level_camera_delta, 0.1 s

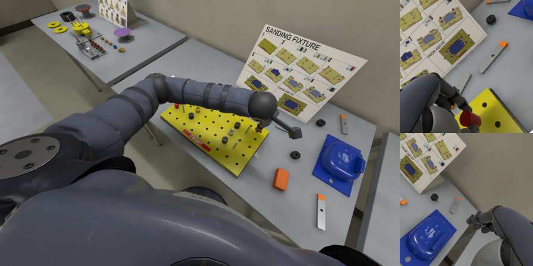R 549 261 58, 0 100 0, 43 0 90, 96, tips 15 -12 123, 21 106 124, 4 106 125, -13 107 122, -28 104 102. L 242 464 282, -1 100 0, -75 -1 -66, 8, tips 15 -31 124, 16 -62 125, 7 -45 63, -10 -43 56, -22 -41 51. Base. Head 21 61. Camera 579, 0 88 48, 100 0 0

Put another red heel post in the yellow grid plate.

R500500500t500500500i500500500m500500500r500500500l500500500 L508527492500504499492t503484495i502516495m500500500r499500501l501501501
